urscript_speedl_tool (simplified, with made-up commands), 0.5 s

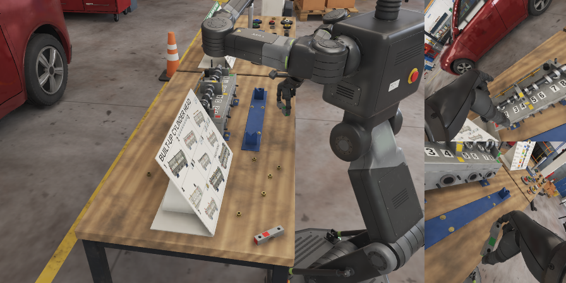R 275 750 1397, 1 100 -8, -22 8 97, 61, tips 15 -4 125, 15 98 126, 6 45 62, -10 42 57, -22 41 51. L 14 522 1470, 1 100 0, 98 -1 -19, 71, tips 15 12 123, 15 -104 124, 7 -44 74, -10 -40 66, -21 -39 60. Base. Camera 860, -1 55 84, 100 1 0

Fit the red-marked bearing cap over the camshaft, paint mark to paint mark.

right: speedl(in_tool([-0.001, -0.003, -0.038, 0.00, 0.00, 0.00]), a=5)
right: rq_move(135)
right: set_thumb([0.000, 0.000, 0.000])
right: set_index([0.000, 0.000, 0.000])
right: set_middle([0.000, 0.000, 0.000])
right: set_ring([0.000, 0.000, 0.000])
right: set_little([0.000, 0.000, 0.000])
left: speedl(in_tool([0.000, 0.000, 0.000, 0.00, 0.00, 0.00]), a=5)
left: rq_move(67)
left: set_thumb([0.000, 0.000, 0.000])
left: set_index([0.000, 0.000, 0.000])
left: set_middle([0.000, 0.000, 0.000])
left: set_ring([0.000, 0.000, 0.000])
left: set_little([0.000, 0.000, 0.000])
set_base([0.000, 0.000, 0.000])
